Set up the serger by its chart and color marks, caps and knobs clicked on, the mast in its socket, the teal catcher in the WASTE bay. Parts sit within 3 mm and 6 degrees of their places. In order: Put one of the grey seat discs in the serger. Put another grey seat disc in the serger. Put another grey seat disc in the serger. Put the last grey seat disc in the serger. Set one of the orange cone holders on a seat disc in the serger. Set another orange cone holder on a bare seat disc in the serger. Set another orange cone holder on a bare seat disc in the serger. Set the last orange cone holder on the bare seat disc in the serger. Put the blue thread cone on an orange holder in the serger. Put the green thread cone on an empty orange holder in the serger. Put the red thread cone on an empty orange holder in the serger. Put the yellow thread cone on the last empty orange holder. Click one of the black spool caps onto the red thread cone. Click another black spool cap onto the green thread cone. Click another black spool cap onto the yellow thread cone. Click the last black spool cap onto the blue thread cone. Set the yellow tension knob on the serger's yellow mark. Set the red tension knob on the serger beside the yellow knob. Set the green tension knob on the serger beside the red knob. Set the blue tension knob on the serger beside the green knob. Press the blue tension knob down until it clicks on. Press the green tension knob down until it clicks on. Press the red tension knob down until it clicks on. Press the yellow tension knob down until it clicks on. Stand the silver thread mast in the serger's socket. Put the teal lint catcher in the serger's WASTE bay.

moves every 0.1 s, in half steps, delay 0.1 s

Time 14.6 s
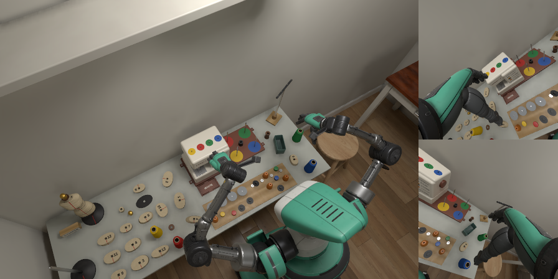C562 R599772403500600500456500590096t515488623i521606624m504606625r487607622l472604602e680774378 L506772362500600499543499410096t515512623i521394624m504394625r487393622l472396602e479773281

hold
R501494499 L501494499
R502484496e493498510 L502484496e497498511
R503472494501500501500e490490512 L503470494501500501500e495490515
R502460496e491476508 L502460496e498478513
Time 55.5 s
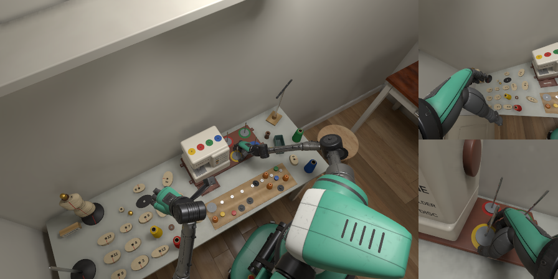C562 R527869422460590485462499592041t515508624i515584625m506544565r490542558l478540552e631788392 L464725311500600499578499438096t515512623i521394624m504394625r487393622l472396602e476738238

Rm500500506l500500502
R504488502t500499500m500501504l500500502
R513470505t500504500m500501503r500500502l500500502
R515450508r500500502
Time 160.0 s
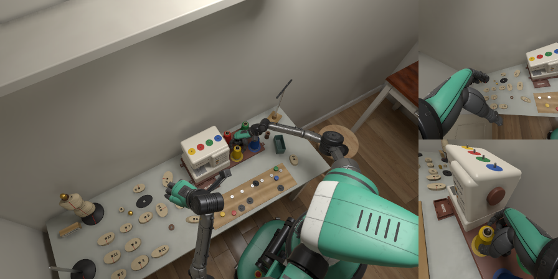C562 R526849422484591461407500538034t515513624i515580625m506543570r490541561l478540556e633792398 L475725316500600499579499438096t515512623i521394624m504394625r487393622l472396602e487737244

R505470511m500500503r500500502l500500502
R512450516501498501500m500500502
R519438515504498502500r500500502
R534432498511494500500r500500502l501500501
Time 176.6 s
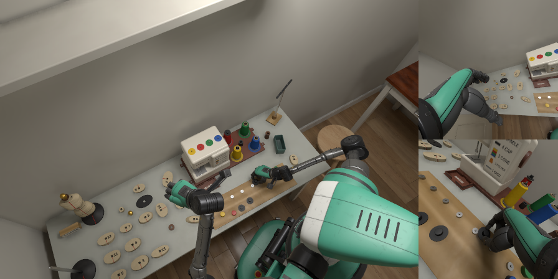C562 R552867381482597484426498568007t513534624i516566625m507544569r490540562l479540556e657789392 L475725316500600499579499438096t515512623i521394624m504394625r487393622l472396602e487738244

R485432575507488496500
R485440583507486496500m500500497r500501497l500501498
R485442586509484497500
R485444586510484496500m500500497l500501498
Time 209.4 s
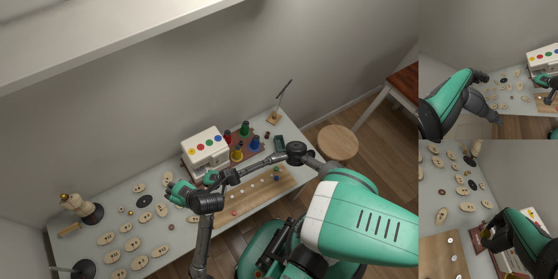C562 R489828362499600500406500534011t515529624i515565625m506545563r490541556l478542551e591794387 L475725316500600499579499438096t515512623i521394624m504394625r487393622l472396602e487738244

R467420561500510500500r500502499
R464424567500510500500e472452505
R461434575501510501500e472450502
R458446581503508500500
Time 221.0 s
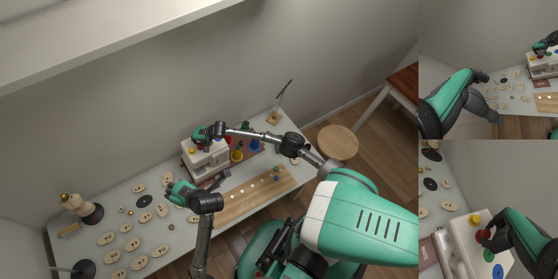C562 R477810409499600499409500542011t515529624i516564625m506545563r490542556l478541551e583776390 L475725316500600499579499438096t515512623i521394624m504394625r487393622l472396602e487737244

hold
R500502500
R501506501500500497500
R503512503497500494500
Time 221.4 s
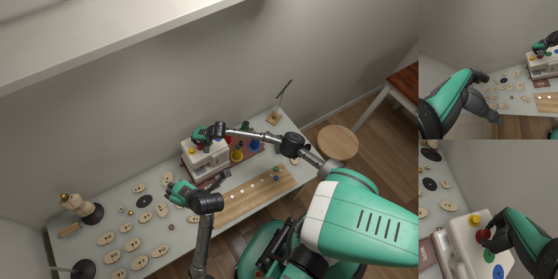C562 R476810409499600500409499542011t515529624i516564625m506545563r490542556l478541551e583777390 L475725316500600499579499438096t515512623i521394624m504394625r487393622l472396602e487737244

R501514501
R500516500500500497500
R501518499
R500516500
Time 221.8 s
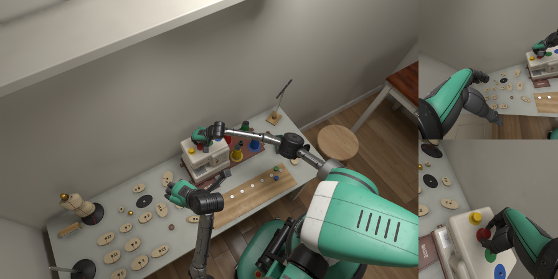C562 R477813410502600499409503542011t515529624i516564625m506545563r490542556l478541551e581777389 L475725316500600499579499438096t515512623i521394624m504394625r487393622l472396602e487737244

R500508500
Rt502513496r500501499
hold
hold
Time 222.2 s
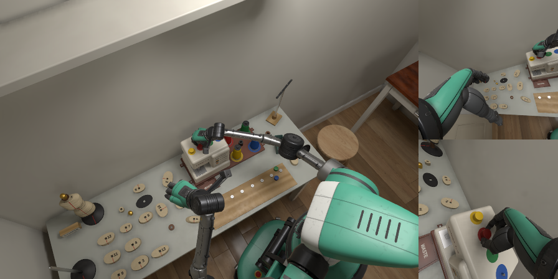C562 R477815409502600499409502542011t515529624i516564625m506545563r490543556l478541551e581777388 L475724316500600499579499438096t515512623i521394624m504394625r487393622l472396602e487737244

R499500501
hold
hold
R500502500
R500500500
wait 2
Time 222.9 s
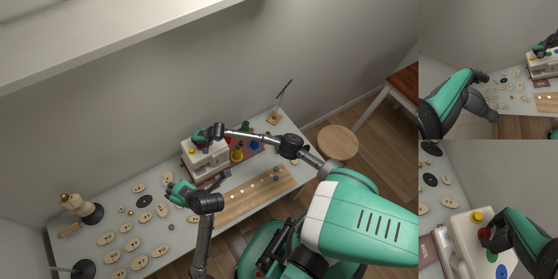C562 R477814410503600499409503542011t516528624i516564625m506545563r490543556l478541551e581777388 L475724316500600499579499438096t515512623i521394624m504394625r487393622l472396602e487737244

hold
R500500500
hold
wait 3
Rt501507499i500494499
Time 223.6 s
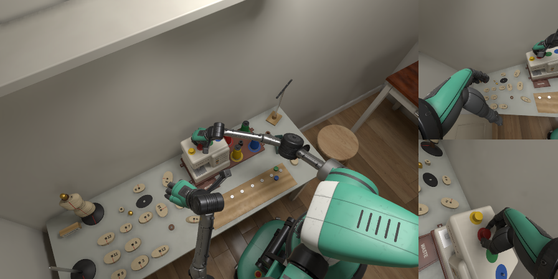C562 R477814410503600499409503542011t516528624i516564625m506545563r490543556l478541551e581777388 L475724316500600499579499438096t515512623i521394624m504394625r487393622l472396602e487737244

Rt500499500i500499500
Ri500501500
Rt500499500i501501500
Rt500498500i500502500
Rt500498500i500503500
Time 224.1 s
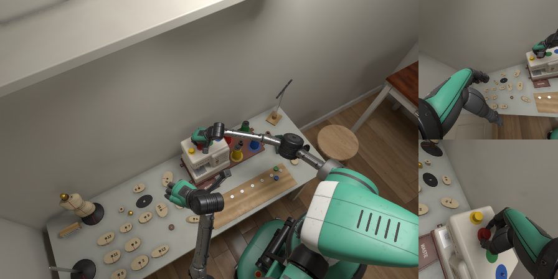C562 R477814410503600499409503542015t515526624i516566625m506545563r490543556l478541551e581777388 L475725316500600499579499438096t515512623i521394624m504394625r487393622l472396602e487737244

Rt500493500i500508500m500499504r500499504l500499502
Rt500494500i500510500m500499506l501498505
Ri500509500m500500507r500498507l500499504
Ri499506500m500500506
R503490500m500500505r500501503l500500502
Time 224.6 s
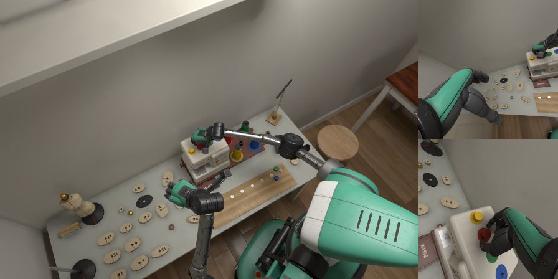C562 R477814410503600499409503542025t515520624i516575625m506544568r490541561l478540555e581777388 L475724316500600499579499438096t515512623i521394624m504394625r487393622l472396602e487737244

R504472499r500500502
R521456496500498500500i500498500m500500502r500500502l500500502
R550452494499492501500i500497500r500499502l500500502
R581462492499486501500i500497500
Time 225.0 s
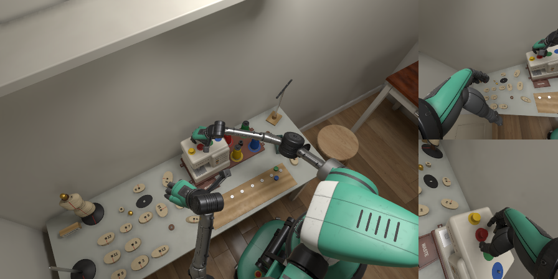C562 R479809409503600499409503542027t515519624i515578625m506544573r490541564l478540557e583776390 L474725316500600499579499438096t515512623i521394624m504394625r487393622l472396602e487737244

R602480492499480499500
R611496489499476499500i500499500
R612508488497474500500l501499501
R611518489497470500500e617508524
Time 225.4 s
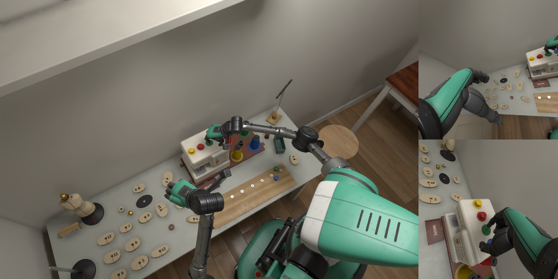C562 R498804408502600500404502529025t515519624i515575625m506544574r490540566l478540559e602780399 L475724316500600499579499438096t515512623i521394624m504394625r487393622l472396602e487737244

R611524489499468499500
R609528487499466499500
R608534489497466500500
R606540490497466500500
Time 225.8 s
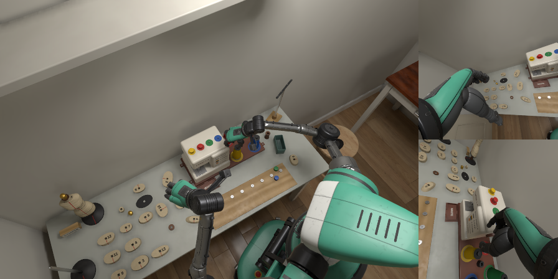C562 R522809405501600500400501507025t515519624i515575625m506544574r490540566l479539560e628781403 L475725316500600499579499438096t515512623i521394624m504394625r487393622l472396602e487737244

R604544490499464499500
R602548489499464499500
R601552490497466500500
R599556491497468500500
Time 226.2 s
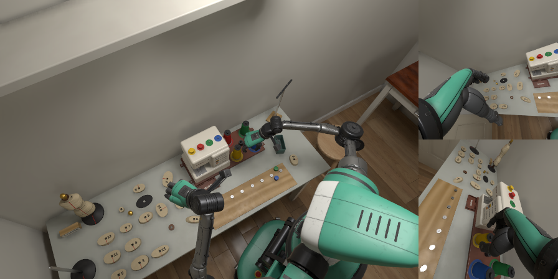C562 R544818403501600501402501481025t515519624i515575625m506544574r490540566l479539560e650775400 L475725316500600499579499438096t515512623i521394624m504394625r487393622l472396602e487737244

R595560493499470501500
R592564493499472501500
R588568494499474499500
R582574494499476499500
